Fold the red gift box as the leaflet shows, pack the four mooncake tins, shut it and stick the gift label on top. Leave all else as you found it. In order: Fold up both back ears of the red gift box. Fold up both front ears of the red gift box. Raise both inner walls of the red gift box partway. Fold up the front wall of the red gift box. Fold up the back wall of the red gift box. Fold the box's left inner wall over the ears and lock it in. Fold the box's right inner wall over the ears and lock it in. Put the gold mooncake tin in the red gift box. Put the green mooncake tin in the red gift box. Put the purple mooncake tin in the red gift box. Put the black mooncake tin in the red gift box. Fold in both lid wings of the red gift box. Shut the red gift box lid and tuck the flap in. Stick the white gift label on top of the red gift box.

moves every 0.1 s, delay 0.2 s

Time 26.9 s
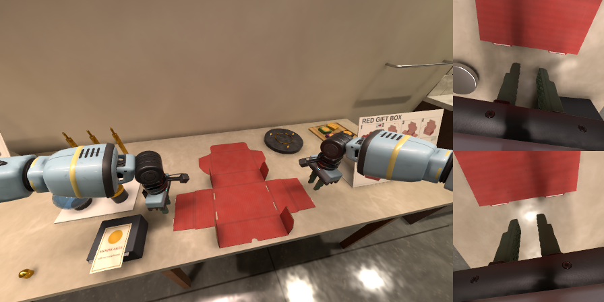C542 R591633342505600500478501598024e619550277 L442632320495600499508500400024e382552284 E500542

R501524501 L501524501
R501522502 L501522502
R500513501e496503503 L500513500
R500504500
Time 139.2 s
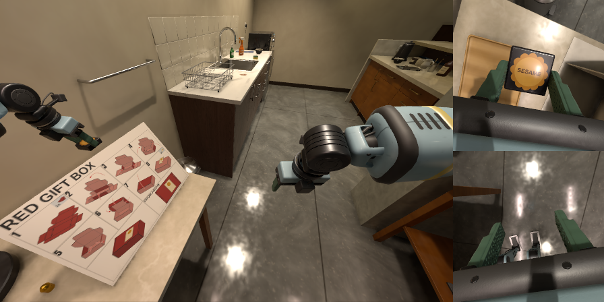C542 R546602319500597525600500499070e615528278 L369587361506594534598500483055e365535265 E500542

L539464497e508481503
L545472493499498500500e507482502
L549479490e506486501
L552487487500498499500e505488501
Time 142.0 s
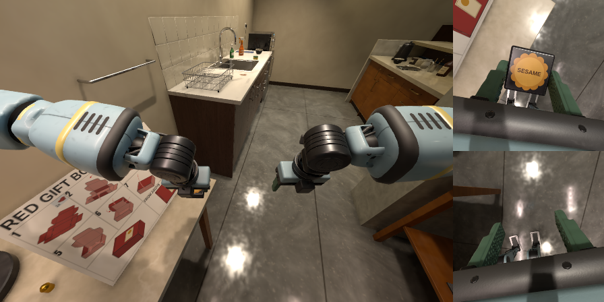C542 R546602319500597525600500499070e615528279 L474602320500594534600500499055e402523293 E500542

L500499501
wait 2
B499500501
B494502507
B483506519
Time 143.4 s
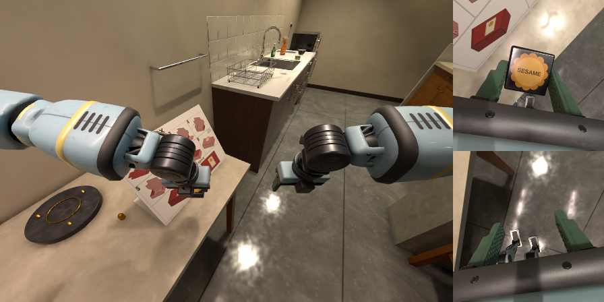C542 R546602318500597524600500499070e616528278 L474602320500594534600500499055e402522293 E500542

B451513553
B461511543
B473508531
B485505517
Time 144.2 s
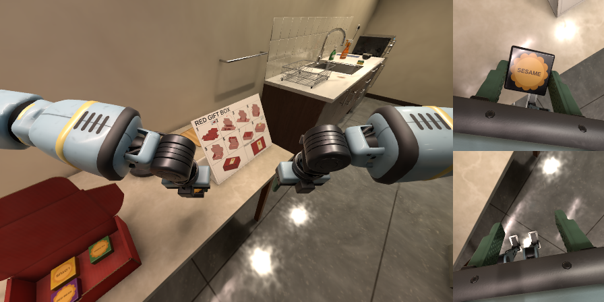C542 R547602319501597525600500499070e616528279 L474601320500594534600500499055e402523294 E500542

B489512550
B486515560
B484517568
B483518573
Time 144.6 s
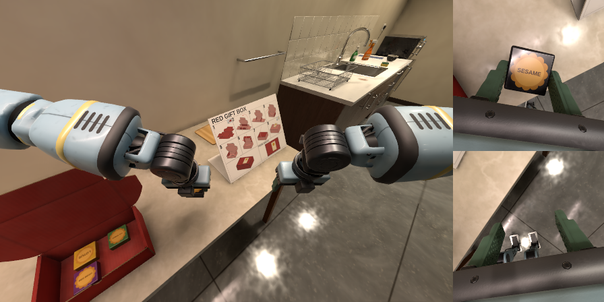C542 R546602319500597524600500499070e615528278 L474601320500594534600500499055e402522293 E500542

B483518576
B483517576
B483517573
B484516568
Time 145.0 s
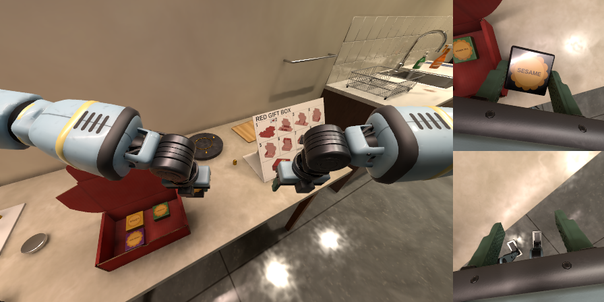C542 R546602318500597524600500499070e616528278 L474601320500594534600500499055e402522293 E500542

B486514561
B489512552
B492510540
B495506526
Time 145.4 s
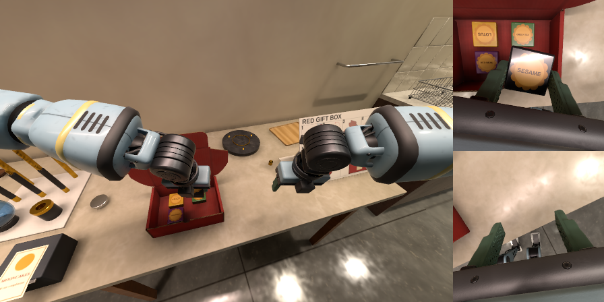C542 R547602319500597524600500499070e616528279 L474601320500594534600500499055e402522293 E500542

B497503513
hold
hold
hold
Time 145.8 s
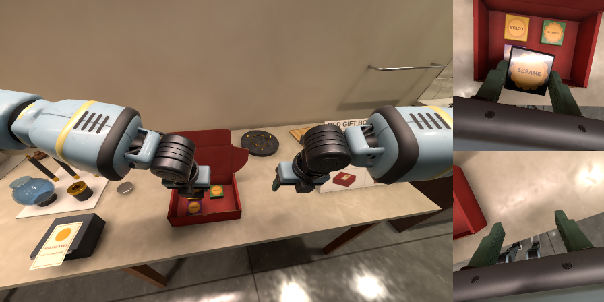C542 R547602318501597524600500499070e616528278 L474601320500594534600500499055e402522293 E500542

hold
hold
L500500500
hold
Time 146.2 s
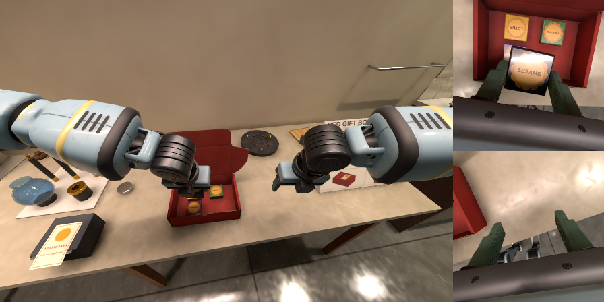C542 R546602318500597524600500499070e615528278 L474601320500594534600500499055e402522293 E500542

hold
L516513505500496500500
L532526510500492500500
L537535511500492500500
L530537509500493500500e539524515
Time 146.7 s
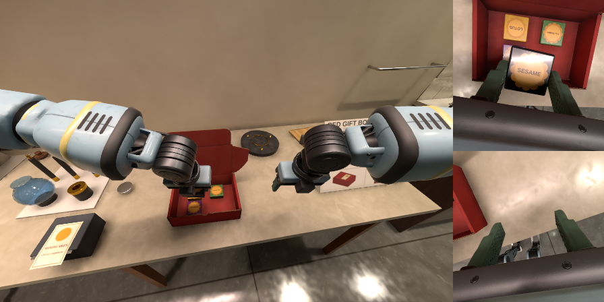C542 R546602319500597525600500499070e616528279 L476603321500594534600500502055e405524295 E500542

L517541505e527525510
L507543501e516527506
L502542500e509527504
L500539500e507526503
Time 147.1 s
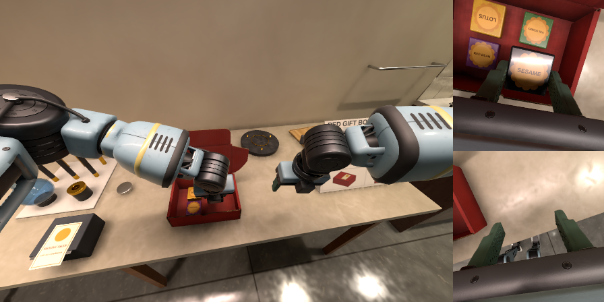C542 R546602318500597524600500499070e615528278 L488620324495594533599501512055e421534301 E500542

L500532499e506521502
L500520500
L500510500
hold
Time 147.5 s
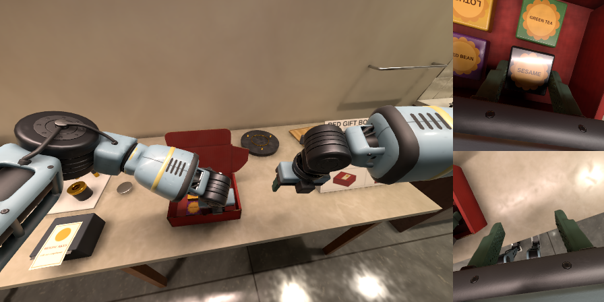C542 R546602318500597524600500499070e615528278 L489636324496594534599500511055e425545303 E500542

L499502500500499500500
hold
hold
L499502499499500500515
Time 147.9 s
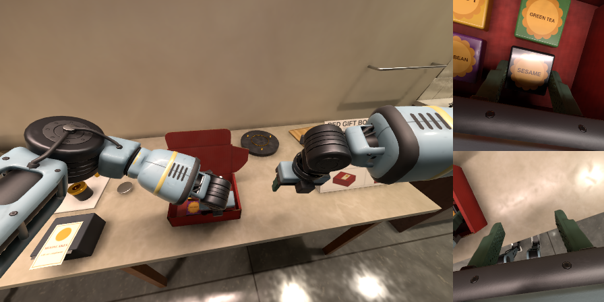C542 R546602318500597525600500499070e615528278 L489638325496594535599500512055e426547303 E500542

hold
hold
hold
hold
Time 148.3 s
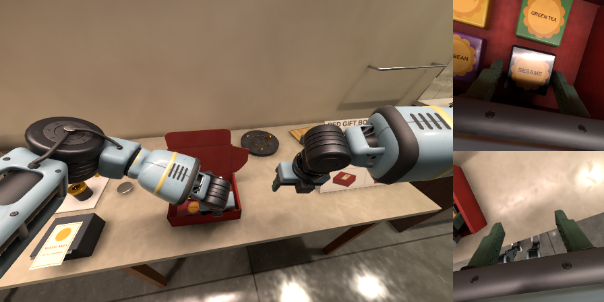C542 R546602318500597524600500499070e615528278 L489639324496594534599500512070e426547303 E500542

hold
R492498504503487504500 L500477501
R483495508505473508500 L500453501e491468498
R480494509507468509500 L498442500501502500500e487460495
R480494509507468509500 L491447498501504500500e480464492
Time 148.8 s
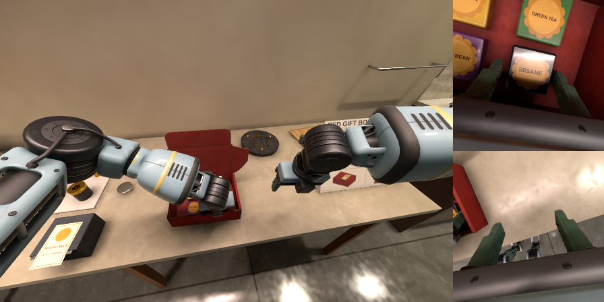C542 R545601319496597526600502506070e616528278 L489636324496594533599500512070e425545303 E500542

R480493511507468510500 L476458498501510498500e460471486
R482493511507468510500 L461472495502516496500e442482479
R484490514508468509500 L453479494503519495500e432487471
R487491516507469509500 L451484492503520495500e430494463
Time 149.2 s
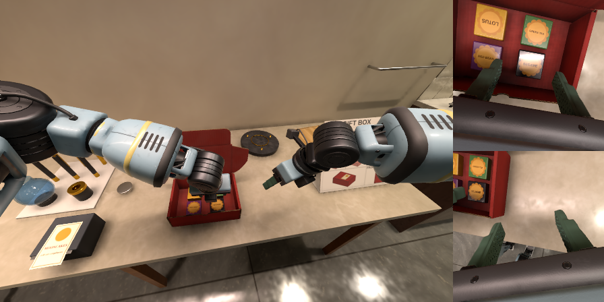C542 R537599323471592527585512551070e620532275 L484614324500594535600499505070e414530299 E500542

R491488522508470510500e501522503 L453485492504520495500e434498455
R495486528509471510500e497532506 L454485493504520495500e438501451
R501488533508471510500e490538512 L455487493503519496500e444506446
R504483539508471510500e482536517 L455485494503519495500e450509442
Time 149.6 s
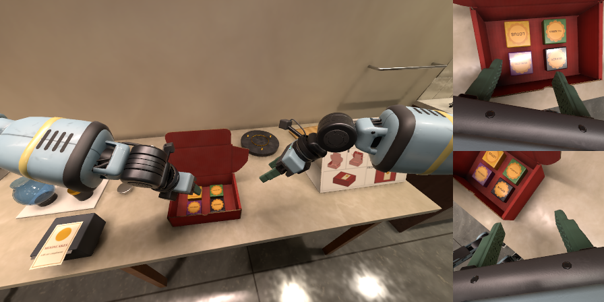C542 R532594331448583519552513585070e621538275 L464605321517591538597492475070e385526284 E500542

R506484539508473510500e475529521 L457487495504519495500
R506485536508476510500 L462487498504518496500
R507486533508478509500 L466487501504518496500e476521459
R506491524506485506500 L469487507505519496500
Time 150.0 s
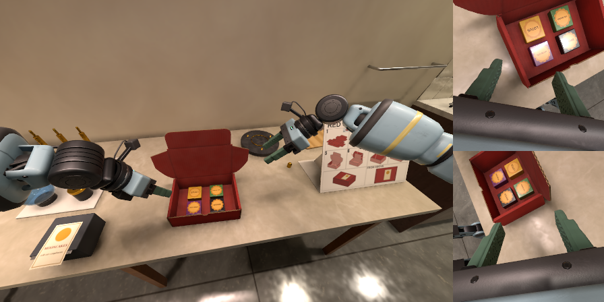C542 R533588346432573502511508599070e614553282 L444600318534587535585487449070e363530260 E500542

R502496511503493502500e488500507 L473487515507521495500e491519481
Re496497502 L477485521508522494500e496515494
L479486527509524494500e501511505
R501501501500501500500 L481485533510525493500e506509518
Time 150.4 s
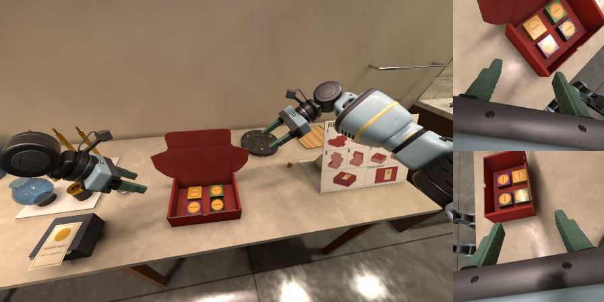C542 R535584355426567491488500599070e604554289 L431593321549582529566487426070e356538246 E500542

L483485536510526493500e510509527
L484484536511526493500
L485484534511524493500
L491491521507515495500
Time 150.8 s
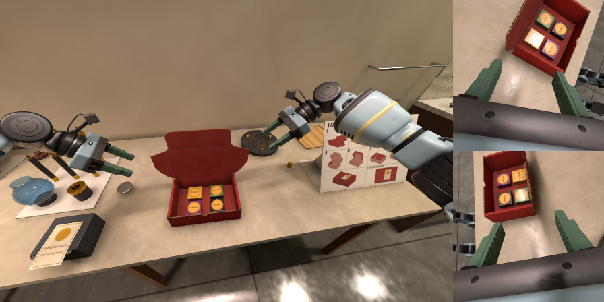C542 R535584355426567491488500599070e604554289 L423588332564575520539491408070e358543253 E500542

hold
hold
hold
hold
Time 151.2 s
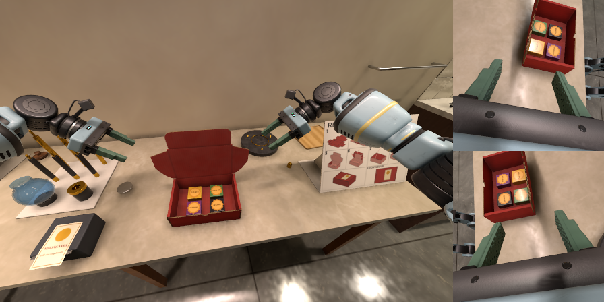C542 R535585356426567491488500599070e604554289 L418583343574567508511500401070e363545263 E500542

hold
R500499501 L499501501
hold
hold
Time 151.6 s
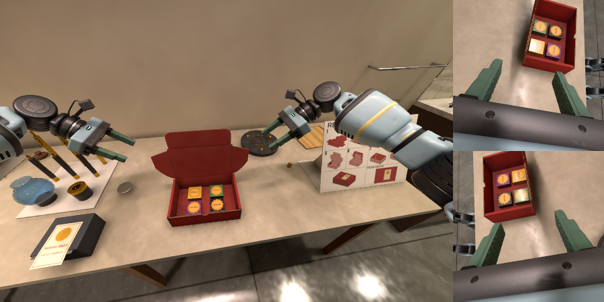C542 R535584356426567491488500599070e604554289 L418583343574567509512500401070e363545263 E500542

hold
R479499498500500500475 L505505521500501500485
R459499495500501500500 L511511541
R454507495e484502508 L519521544e532507544
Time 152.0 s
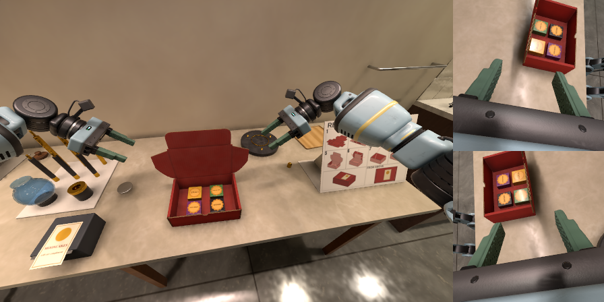C542 R535584356426567491488500599070e604554289 L418584343574567509512500401070e363545263 E500542

R461516497e485505507 L525528533e529509533
R466522496 L531534518e521513522
R469526495 L532536507
R470526496 L520524502
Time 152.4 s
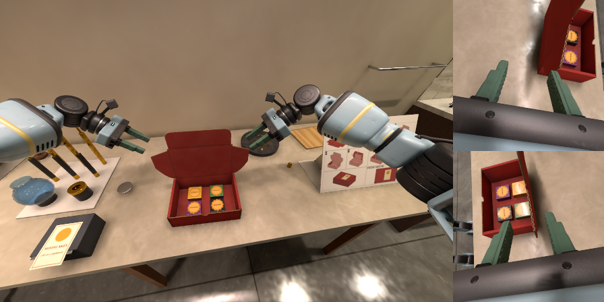C542 R520586354426567492489500599045e598555292 L424590357574567508511500401055e375548278 E500542

R472525496 L508508501500500500500
R482516497 L500500500
hold
hold
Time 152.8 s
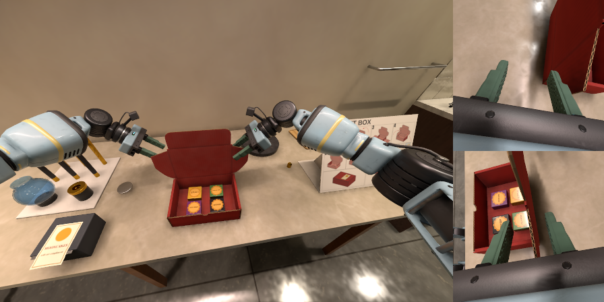C542 R505598353426567492489500599045e590561295 L435601361574567508511500401055e379552282 E500542

hold
hold
hold
R500500500500500500460 L500500500
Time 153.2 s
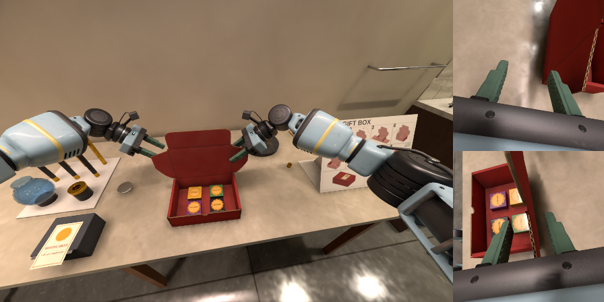C542 R504600353426567492489500599045e589562295 L434601361574567508511500401055e379552282 E500542

R500500500500500500460
R500500500500500500460
hold
hold
R500500500
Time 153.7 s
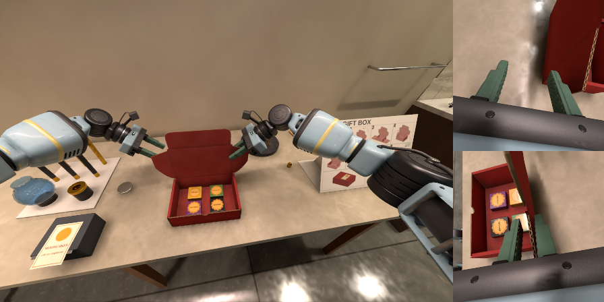C542 R504600353426567492489500599011e589562295 L434601361574567508511500401055e379552282 E500542

hold
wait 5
L503500485
L506500470
L510500464
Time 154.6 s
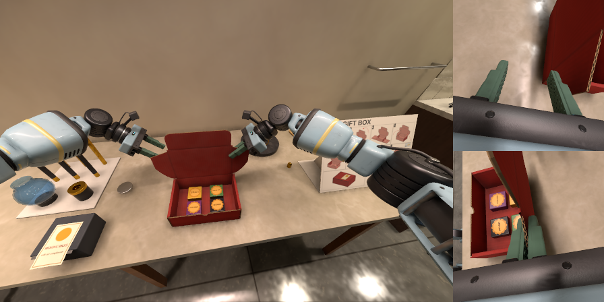C542 R504600353426567492489500599002e589562295 L434601361574567508511500401055e379552282 E500542

L516500467e483494481
L525500475e492494491
L534500484e501496502
L539501493
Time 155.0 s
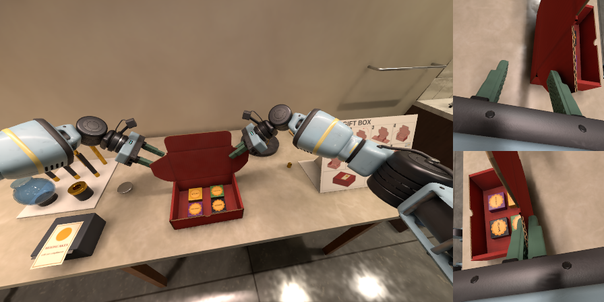C542 R504600353426567491488500599002e590562295 L438601348574567509511501401055e370551273 E500542

L537501499
L525500501
L510500502
hold
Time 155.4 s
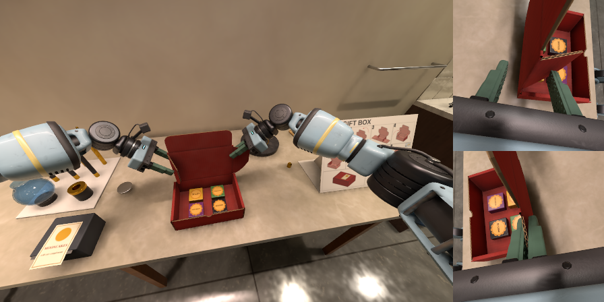C542 R504599353426567491489500599002e589562295 L452602343574567508510500401055e371550275 E500542

hold
hold
L500500504500500500460
L499500507500500500460
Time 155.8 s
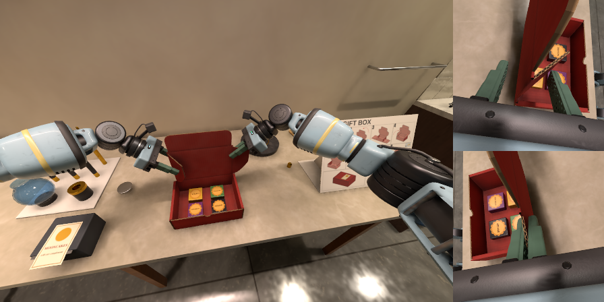C542 R504599353426567492489500599002e589562295 L455601343574567508510500401055e373550276 E500542

L499500510500499500460
L499500510500499500466
hold
hold
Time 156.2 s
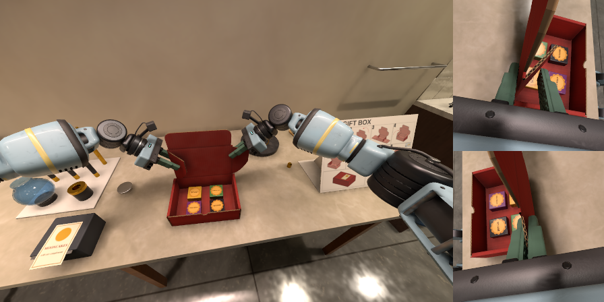C542 R504599353426567492490500599002e590562295 L454601346574567508511500401020e374550277 E500542

hold
hold
hold
R500500500500500500540
R500500500500500500540
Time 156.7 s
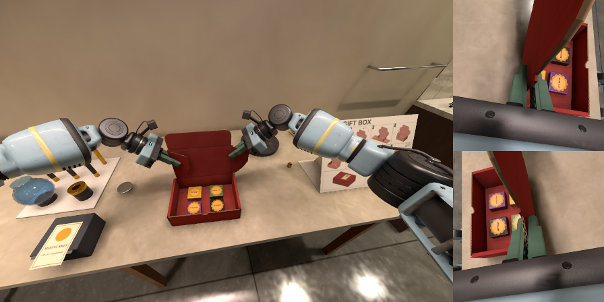C542 R504599353426567492489500599002e590562295 L454601347574567507510500400007e375551278 E500542

R500500500500500500540
R500500500499500500536
hold
hold
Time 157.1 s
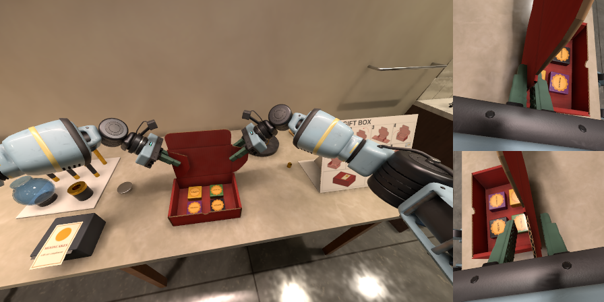C542 R504599353426567492489500599041e590562295 L454601347574567508510500401006e375551278 E500542

hold
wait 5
R517486502
R533472504e520484495
R541465505e523480493
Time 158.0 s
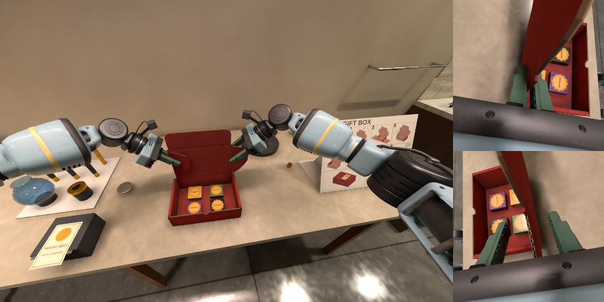C542 R504599353426567492489500599055e589562295 L454601347574567508510500401006e375551278 E500542

R538469506e518484493
R534478515e505488499
R527490525
R516504531 L500500501
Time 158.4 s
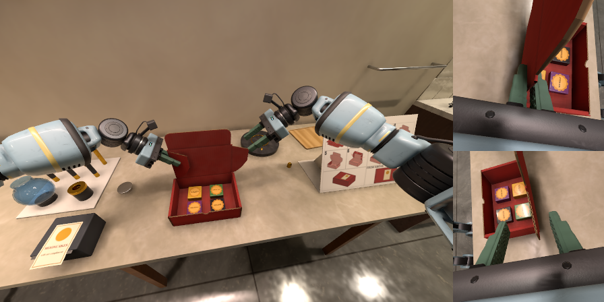C542 R519587355426567492490500599055e598555293 L454602347574567508511500401006e374551278 E500542

R506515532
R495524526501500500500
R481532512
R474535498
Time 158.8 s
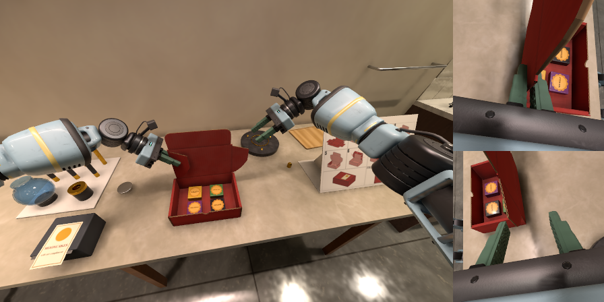C542 R527588368426567492489501599055e588554297 L454602347574567508510500401006e375551278 E500542

R477528484e510516495
R486518475e527512490
R494508468e535509487
R493503465e533506487
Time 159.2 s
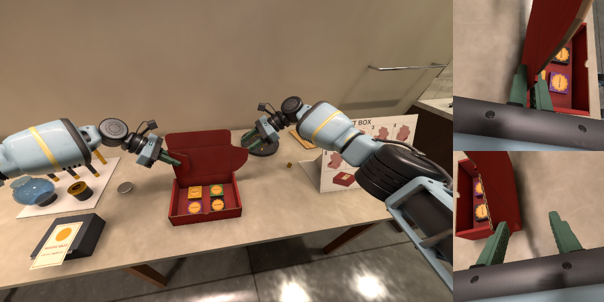C542 R518601365426567492489500599055e583560298 L454602347574567508510500401006e375551278 E500542

R486501467
R479501472499499500500
R472501480
R472502487
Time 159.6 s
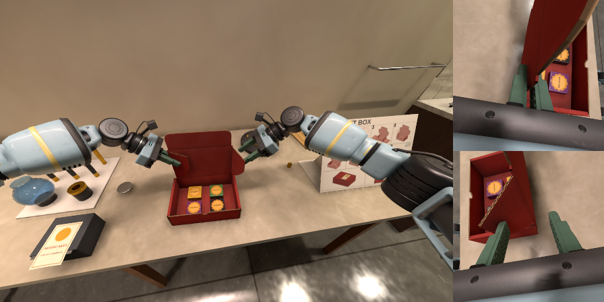C542 R514601354426567493490499600055e595562292 L454601347574567507509500400006e375551278 E500542

R483502494
R494500499
hold
hold
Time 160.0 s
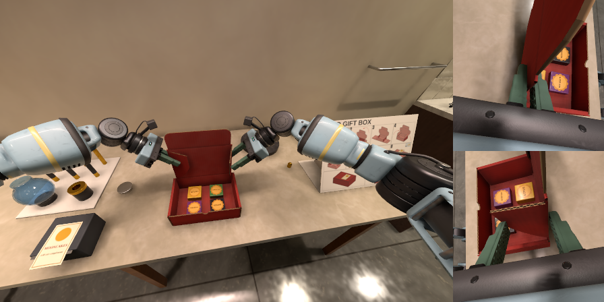C542 R504602348426567492489500599055e594564293 L454601347574567508510500401006e375551278 E500542

R499500504500500500460
R499500507500500500460
R498500509500500500460
R498500508500501500460
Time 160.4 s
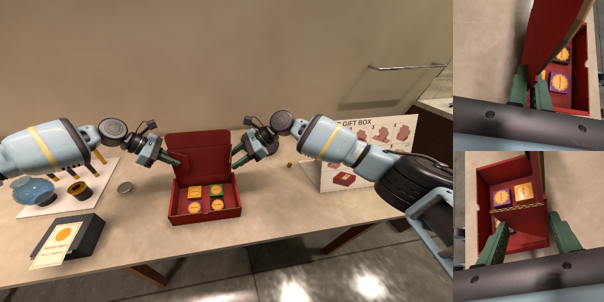C542 R504602348426567492489500599055e593564293 L454601347574567508511500401006e375551278 E500542

R498500504500500500472
hold
hold
hold
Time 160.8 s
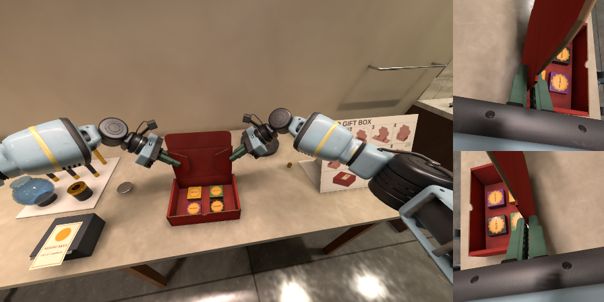C542 R504602352426567492489500599003e590564294 L454601346574567506508500400006e375551278 E500542

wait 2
R499501493506500501500 L500501497507497500500
R500502487513500502500e524501489 L501502491514497501500e485495483
R501503484516500503500e529501486 L501503488517497501500
R501504484516500503500 L501504488517498501500
R501505486516500503500 L501505489517498501500
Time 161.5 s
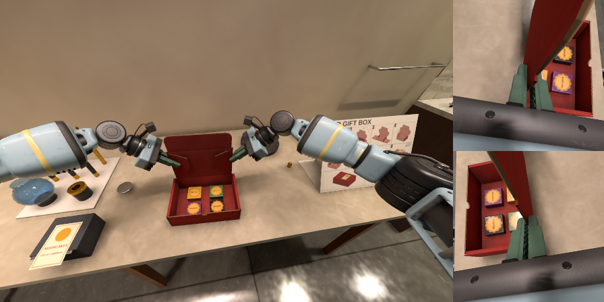C542 R504602350426567499489490599003e595564292 L454602345573567513509510401006e372550275 E500542

R501505486516500503500 L501505489517498501500
R501506486516500503500 L501506489516498501500
R501507487515500503500 L501507489516498501500
R501507487514500503500 L501507490515498501500
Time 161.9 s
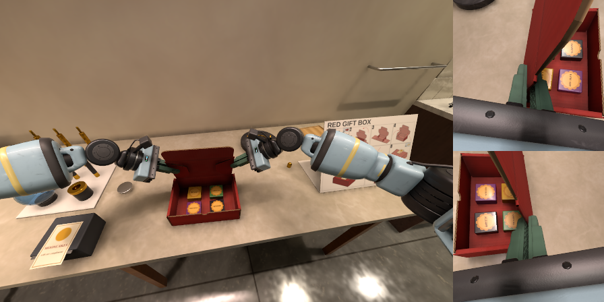C542 R505603344424563516490465593003e605565287 L455603339571563530508535407007e366549268 E500542

R501508488514500503500 L501507490514499500500
R501508489513500503500 L501507491513499500500
R501508490512500502500 L502507491513499499500
R501508491511500502500 L502507491512500499500
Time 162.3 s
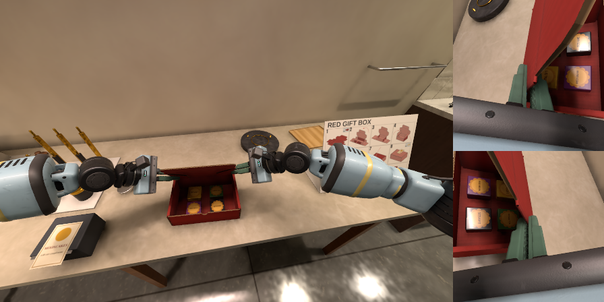C542 R505606340423556530491444582003e611568281 L456605335569557544507556417007e363549263 E500542

R500508491512500503500 L502508491513500499500
R500508491513500503500 L502508491513500499500
R500505493508500502500 L502506493509500499500
L501502497503500498500
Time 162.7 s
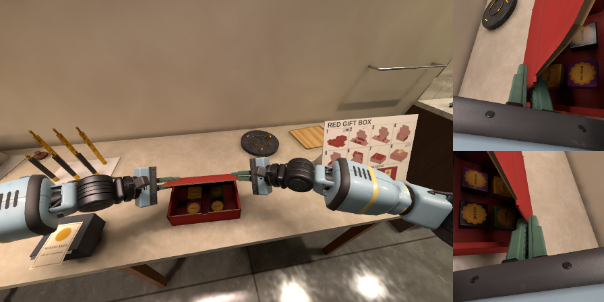C542 R506609336422548540492429570003e615573276 L456608331568548555506571430007e360559257 E500542

R499500500500500502500
L501500500
hold
R499500500499500501513
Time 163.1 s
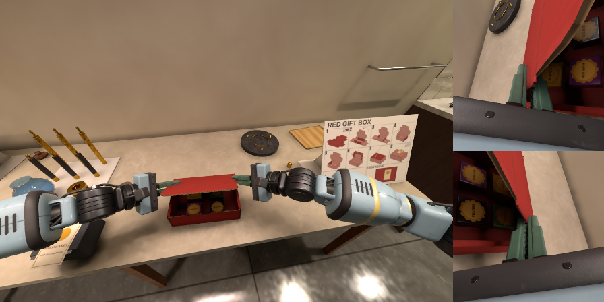C542 R506611334421544543492423564003e616577273 L456610330568545559505577436007e360564253 E500542

hold
hold
hold
hold
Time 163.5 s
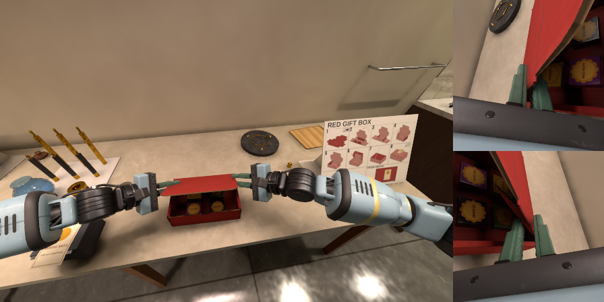C542 R506611334421544543493424564016e616577273 L456610330568544559506577436007e360564253 E500542

hold
hold
hold
R510494495
R521489489e519484488
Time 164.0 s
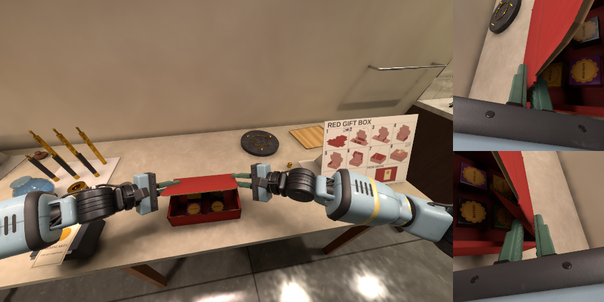C542 R506611334421543543493424564016e616577273 L456610330568544559506577436007e360564253 E500542

R526487487
R523489488
R514492492
R505497497
